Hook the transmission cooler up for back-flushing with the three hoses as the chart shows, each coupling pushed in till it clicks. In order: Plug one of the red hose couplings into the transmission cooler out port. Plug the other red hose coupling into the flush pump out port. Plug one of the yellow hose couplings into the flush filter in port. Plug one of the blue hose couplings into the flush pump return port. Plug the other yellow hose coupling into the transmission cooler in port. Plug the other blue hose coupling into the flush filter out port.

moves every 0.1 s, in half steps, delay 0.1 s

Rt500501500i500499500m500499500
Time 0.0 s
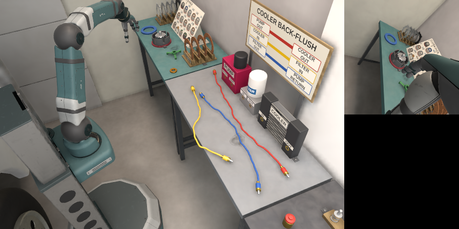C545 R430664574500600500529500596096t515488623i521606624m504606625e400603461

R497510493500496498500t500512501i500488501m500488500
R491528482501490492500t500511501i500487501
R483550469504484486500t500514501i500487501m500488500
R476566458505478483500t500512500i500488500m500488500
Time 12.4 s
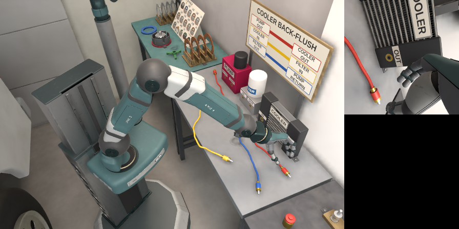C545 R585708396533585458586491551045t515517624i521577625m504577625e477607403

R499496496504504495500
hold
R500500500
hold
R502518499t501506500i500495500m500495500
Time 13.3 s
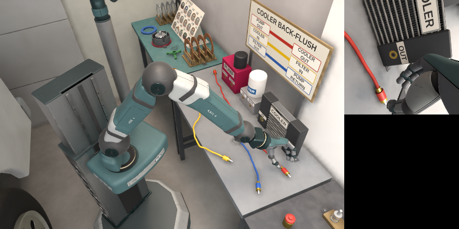C545 R586716395534585459586489549036t515522624i521572625m504572625e482611402

R502538499i500495500m500495500
R500520500t500504500i500494500m500495500
Rt500504500i500494500m500495500
Rt500504500i500494500m500495500
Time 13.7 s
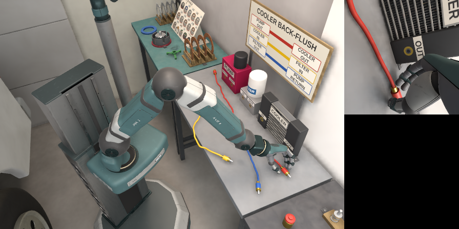C545 R587724395534584459586489549026t515525624i521566626m504566625e487615402

Rt500504500i500494500m500495500
Rt500504500i500494500m500495500
R500500500t500504500i500494500m500495500
Rt500499500i500499499m500495500
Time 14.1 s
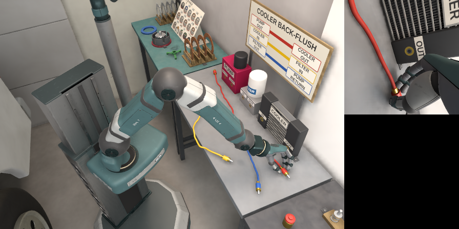C545 R587724395534584459586489549015t515529624i521559626m504559625e487615402

Rt500499500i500500499m500495500
Rt500503500i500496499m500500499
Rt501509498i500493499m500500499
Rt501512497i500492498m500500499
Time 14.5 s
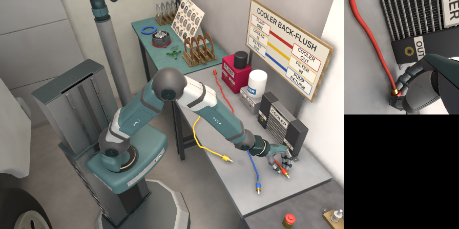C545 R587724395534584459586488549014t515528625i521558625m504556626e487615402

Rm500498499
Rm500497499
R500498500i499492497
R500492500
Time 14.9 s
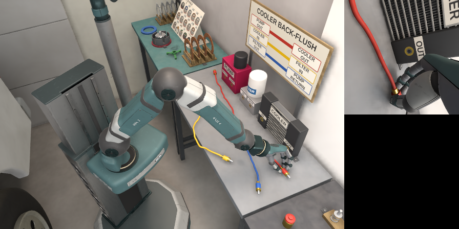C545 R587724395534584459586488549011t514531624i522557626m504557625e487615402

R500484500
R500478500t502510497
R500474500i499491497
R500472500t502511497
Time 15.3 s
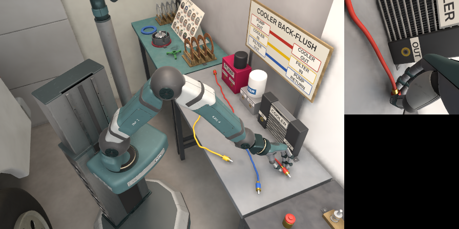C545 R587722395534585459586489549010t514531624i521556626m504556625e486614402

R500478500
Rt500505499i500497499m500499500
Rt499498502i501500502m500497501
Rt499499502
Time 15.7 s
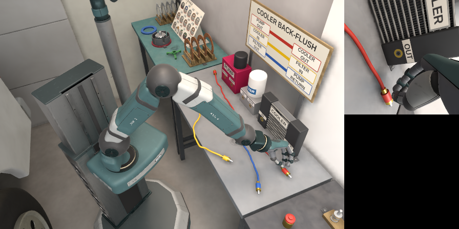C545 R587718395534585459586489549000t516539622i521550624m504554624e483612402

Rt500500502i500500501m500497501
R492496506t500487501i500517501m500515500
R482488520502498501500t500479500i500525500m500526500
R466480538504496501500i500523500m500523500
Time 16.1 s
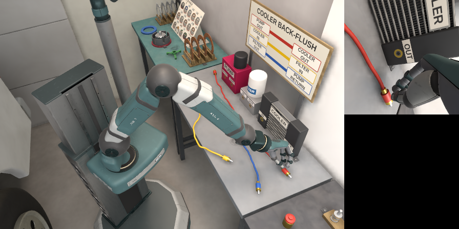C545 R586717396535585459586488549010t515533625i521557627m504558625e482611403

R452474557504492501500i500515499
R443470571503490503500i500506499
R441468578505488504500
R444472583505488504500
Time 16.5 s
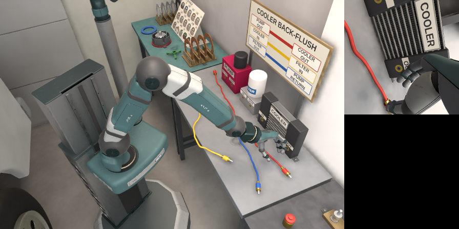C545 R576712408536586464583488554044t515517624i521576626m504576625e472605407

R444476588505486506500
R447482593505484506500
R452486596505484506500
R456490598505484506500
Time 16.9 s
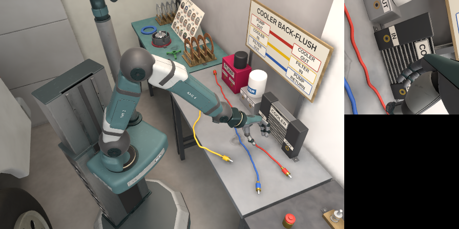C545 R565707426537588470578488562045t515517624i521577625m504576625e463600411

R462494599505482506500
R466498600505482504500
R470502602505482504500
R476504587503486505500
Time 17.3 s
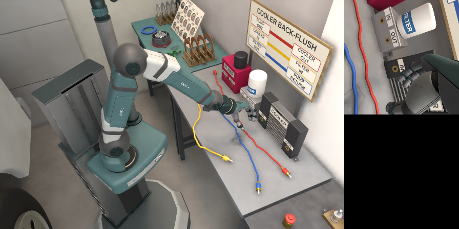C545 R558706446537590477570489571045t515517624i521577625m504576625e460600415

R484506568503488505500
R491504545
R493502523
hold
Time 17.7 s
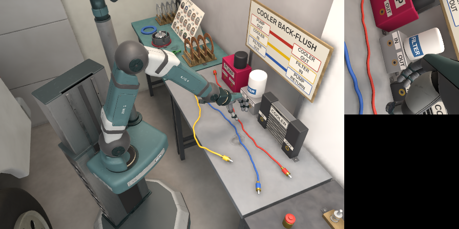C545 R555707457537591481565490575045t515517624i521577625m504576625e461600418

hold
hold
B502500496
B508500485
B517500467
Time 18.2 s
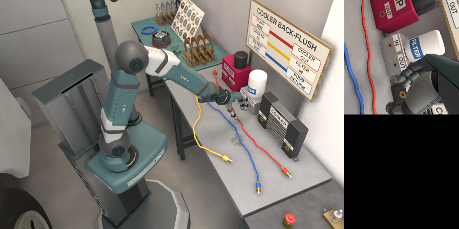C545 R555707458537591481565489575045t515517624i521577625m504576625e461600418

R503500497 B525499451
R501500496 B532498438
R501500496 B536498430
B538498428
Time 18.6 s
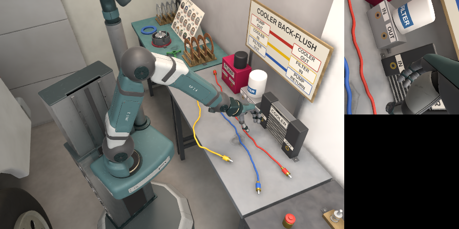C545 R566707434534591477574489566045t515517624i521577625m504576625e467600406

B536498429
B533498435
B528498445
B520499461
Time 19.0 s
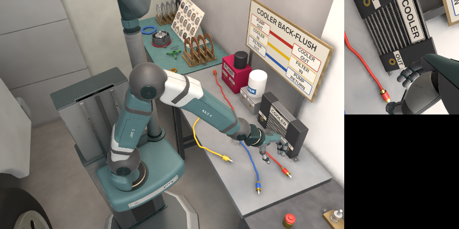C545 R578707393528591470586489550045t515517624i521577625m504576625e475600385

R498498502 B511499479
R498498504
R498500504
hold
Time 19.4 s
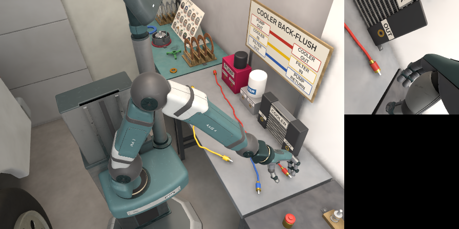C545 R580707377526591468589489543045t515517624i521577625m504576625e477600378

hold
hold
R506500517500498500500 B500500500
R514500537502494502500
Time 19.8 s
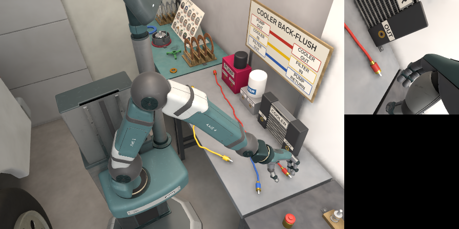C545 R580707379526591469589489544045t515517624i521577625m504576625e477601378

R523502558502490502500
R526502570502488502500
R523500564502490502500
R516500549502494502500
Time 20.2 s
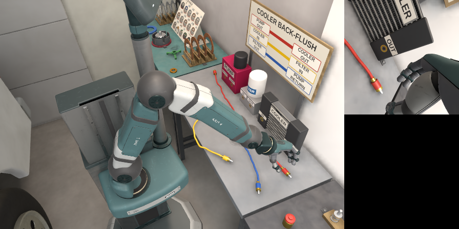C545 R585708391527592472586490550045t515517624i521577625m504576625e481602381

R507500529502496500500
hold
hold
R500500500
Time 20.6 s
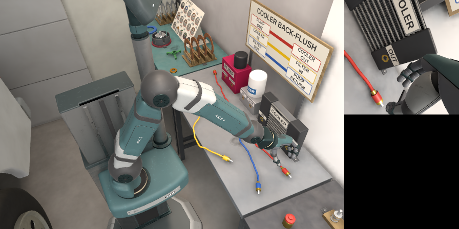C545 R586708395527592473585490552045t515517624i521577625m504576625e482603382

R502504500t500505500i500495500m500495500
R506532499
R510560497t500505500i500495500m500495500
R510572497500502500500t500504500i500495500m500495500
R508566497t500503500i500495500m500495500
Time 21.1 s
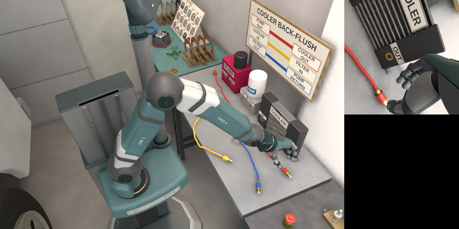C545 R587716394527592473585490551035t515521624i521572625m504571625e489607383

R502548500t500503500i500495500m500495500
R500532500t500504500i500495500m500495500
Ri500495500m500495500
R498504500500500500500t500504500i500495500m500495500
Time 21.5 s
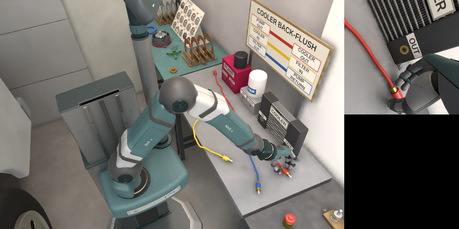C545 R588724394527592473585490551027t515525624i521566625m504566625e494610383

Rt501504500i500495500m500495500
Rt501504500i500495500m500495500
Rt501505500i500495500m500495500
Rt501505500i500494500m500494500
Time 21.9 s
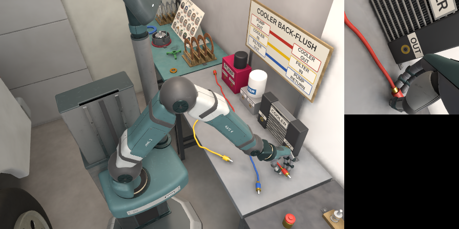C545 R588724394527592473585490551018t514528624i521561626m504560626e494610383

Rt501500500i500494500m500494500
Rt502504499i500498499m500499499
Rt502509498i499496498m501499498
R500504500t502514497i499495497m501498498
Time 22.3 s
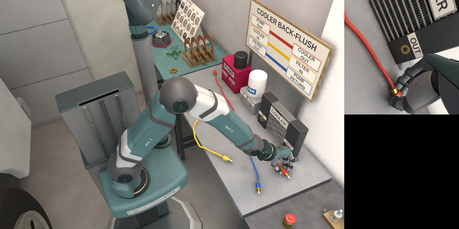C545 R588724394527592473585490551014t514528624i521557625m504557626e494610383

hold
Rt503513496i499493497m500495498
Rt503513497
R500496500
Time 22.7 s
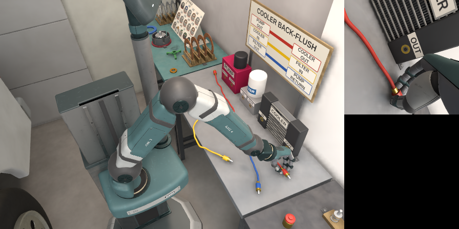C545 R588725394527592473585490551012t514530624i521557625m504557625e494610383

R500488500
R498480500t502510497i500494498
R494474501t501508498m500496499
R492472499
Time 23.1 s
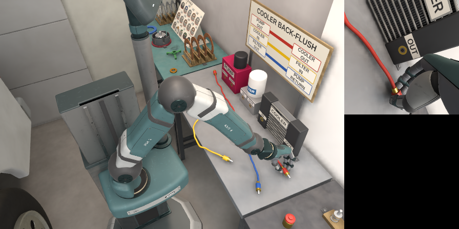C545 R588722394527592473585490551012t515530624i521557625m504557625e493609383

R492472497i500495499m500497499
R494482497t500509498
hold
hold
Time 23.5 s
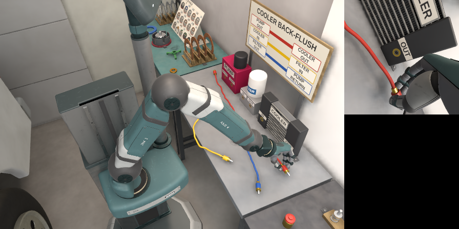C545 R586718394527592473585490551012t515530624i521557626m504557626e489607383

hold
R490506499
R480510498t500507498
R472512499
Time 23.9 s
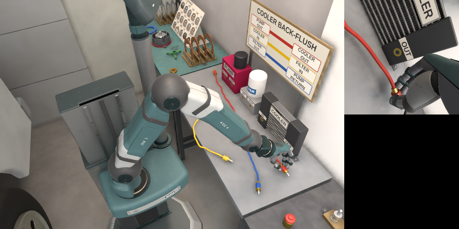C545 R584719393527592473585490551012t514530624i521557626m504557626e488606383

R474510501i500496498
R484506502
R494502501
Rt500506499
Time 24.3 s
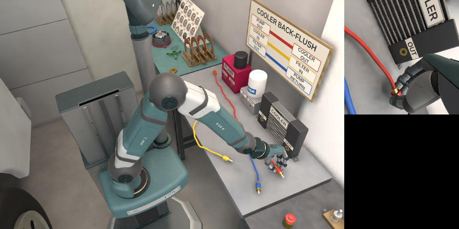C545 R581720394527592473585489551012t514530624i522557625m504556626e487606383

hold
R500500500502502502500m500498499
R502504498509510507500i499497500
R502510498517520512500t500505499i499498500
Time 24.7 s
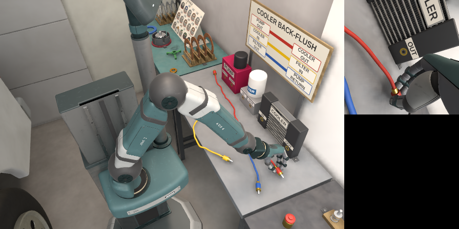C545 R581721394525593475587490548012t514530625i522557625m504556626e488606383

R504514498517520512500
R502514498513514509500t501505499i500496499m501497500
R500512498507508505500t501503499i500497499m500498500
hold
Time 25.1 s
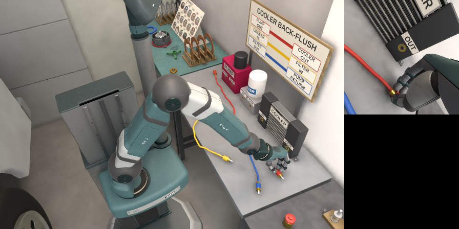C545 R581723394517597481592491538007t514534624i521555625m504556626e489607382

Rt502503499
hold
hold
hold
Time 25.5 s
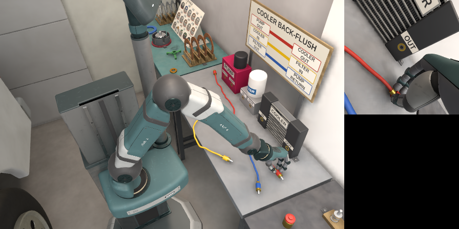C545 R581723393516597482592492537006t514534623i521554625m503556626e489607382

hold
hold
hold
Rm501496498
hold
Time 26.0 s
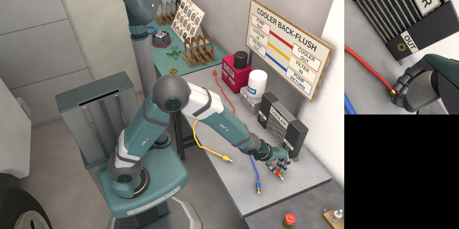C545 R581723393516597482592492537006t514534623i521554625m504556626e489607382

hold
R498504500t500502500i500499500m500498499
R498502500t500501500i500500501m499500500
R500506496498498498500t500498500i500502500m500502500
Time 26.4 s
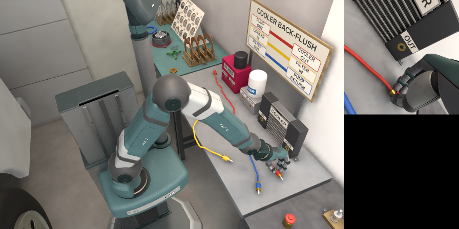C545 R581723393516597482592492537007t514533624i521554625m504556625e489607382

R499510492t500496500i500504500m500504500
R499512494498498498500t500490500i500513500m500512500
R500512498t501490500i500514499m500514499
Rt501492500
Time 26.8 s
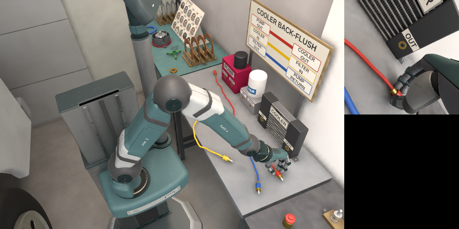C545 R581724392517597481592491538016t514529624i521559625m504560626e490608382

Rt501497501i500504500m500504500
Ri500500501m500499501
hold
Rt501504501i500496500m500495500
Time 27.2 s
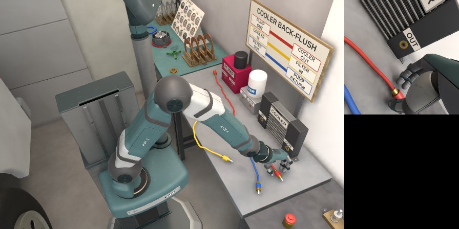C545 R581724392517597480592491538031t514524624i521570625m504570625e490608382

R500504498498500504500t501505500i500495500m500494500
R500504498499500506500i500495500m500494500
Rt500506500i500495500m500495500
Rt500505500i500495500m500494500
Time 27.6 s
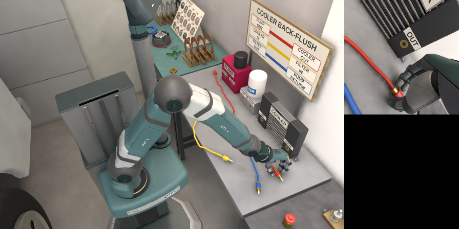C545 R581724392514597480592494538021t515528625i521564626m504563626e490608382

Rt500505500i500495500m500494500
Rt501506500i500495500m500494500
Rt501501500i500494500m500500499
Rt501504499i500499500m500498499
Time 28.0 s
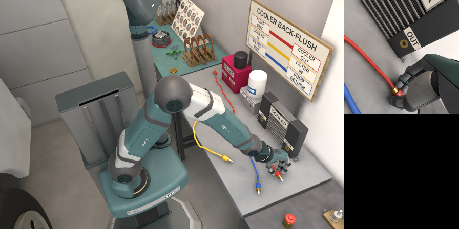C545 R581724392514597480592494538015t514530625i521559626m504559626e490608382

Rt501508498i500497499m501496498
R500504500t502512497i499495498m501495499
R500500500t502513496i499494497m501495498
R500486502496496502500t502511497i499495498
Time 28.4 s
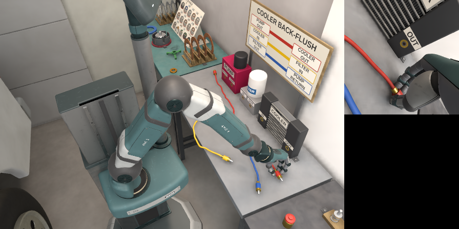C545 R581724392514597480592494538013t514531625i521558626m504559626e491608382

R499470506492490505500t501508498i500496498m500496498
R495464511487482506500t500506499i500497499
R492470515483476508500m500497499
R492482517479472510500t500506498
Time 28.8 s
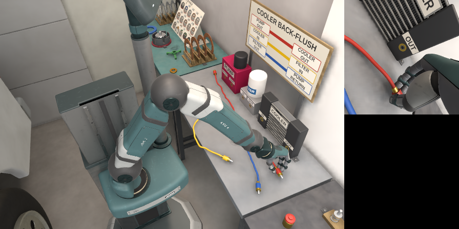C545 R580720393513596476590499544012t515531625i521559625m504559626e488606382

R490488519479470510500
R490494519479468510500
R490494519479468510500t499506499i500497499
R490498517479468512500
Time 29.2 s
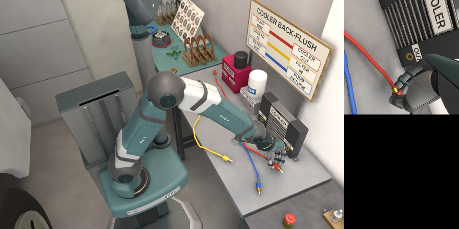C545 R578717396513592463576515564013t515531624i521559625m504559626e486605384

R490498519481468512500
R490500519481466510500
R490498517483466510500
R490498517483466510500
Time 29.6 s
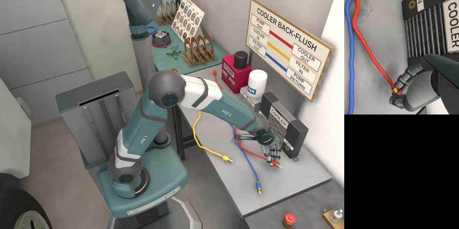C545 R577716400516587454557529577013t515531625i521558625m504559626e487606386

R492498517483466510500
R492500517485466510500
R492500515485466510500
R494500515485466512500
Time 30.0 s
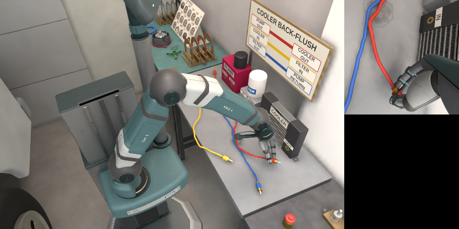C545 R575716402521584449538541583013t515531625i521558625m504559626e487606388

R495500513485466512500
R497500512487466512500
R497500512487464512500
R499500512487464512500
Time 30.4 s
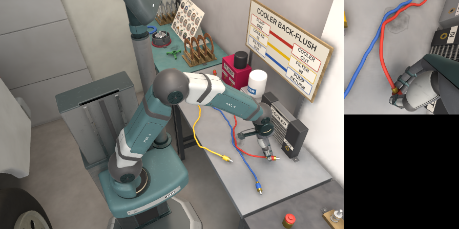C545 R574716405529580447510553584013t515531625i521558625m504559626e490608390

R501502512487464512500
R503502510489464511500
R505504509489464511500
R509504507491466511500
